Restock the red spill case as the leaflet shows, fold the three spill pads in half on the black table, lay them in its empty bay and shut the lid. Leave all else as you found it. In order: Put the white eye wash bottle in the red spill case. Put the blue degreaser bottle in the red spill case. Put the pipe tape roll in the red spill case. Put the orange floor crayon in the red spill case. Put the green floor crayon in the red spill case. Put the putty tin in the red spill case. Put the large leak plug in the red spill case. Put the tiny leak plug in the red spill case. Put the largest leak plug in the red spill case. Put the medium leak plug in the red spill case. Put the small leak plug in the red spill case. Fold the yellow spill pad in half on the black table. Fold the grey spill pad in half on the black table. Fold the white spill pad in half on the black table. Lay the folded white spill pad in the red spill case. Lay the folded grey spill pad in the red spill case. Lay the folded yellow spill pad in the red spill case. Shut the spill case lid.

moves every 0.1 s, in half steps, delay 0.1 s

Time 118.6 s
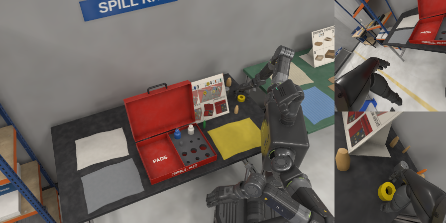C546 R622866638500600500410500543076t515501624i524593626m506592625r490540566l479539560e662748603 L544788390500600500598500481096t515512623i521394624m504394625r487393622l472396602e630758341

hold
hold
Rt500502500i500499500m500497500
Rt500508500i500494500m500492500
Rt500512500i500490500m500488500
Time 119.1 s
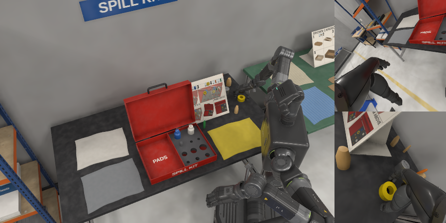C546 R622867638500600500410500543072t515503624i523591626m506589625r490540566l479539560e663749603 L544788390500600500598500481096t515512623i521394624m504394625r487393622l472396602e630758341

Rt500511500i500490500m500488500
Rt500511500i500490500m500489500
Rt500508500i500491500m500495500
Rt501504499i500500499m500498499l500500499
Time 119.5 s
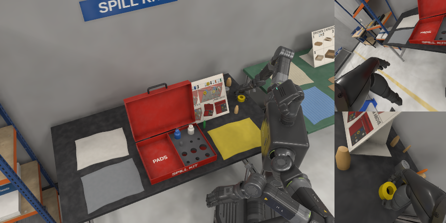C546 R622866638500600500410500543050t515513625i524578626m506579626r490540566l479539560e663749603 L544788390500600500598500481096t515512623i521394624m504394625r487393622l472396602e630758341

Rt501514498i500497499m500493498r500500497l500500497
Rt502523496i499493499m500488497
Rt501523496i499491499m500488497r500500497
Rt501525495i499487498m500483496r500500497l501500498
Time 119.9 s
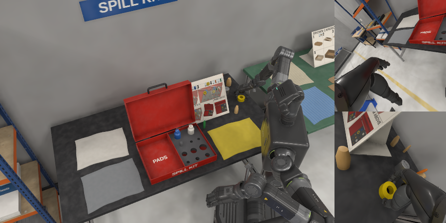C546 R622867638500600500410500543046t515517624i523578625m506578625r490540562l479539557e663749603 L544788390500600500598500481096t515512623i521394624m504394625r487393622l472396602e630758341

Ri499486498m500483496l501501498
Rr500500497l501501498
R498490500t501525494i499488498r500500497l500500498
R498480498
R498462498i499490498m499486496r500501497l500500498
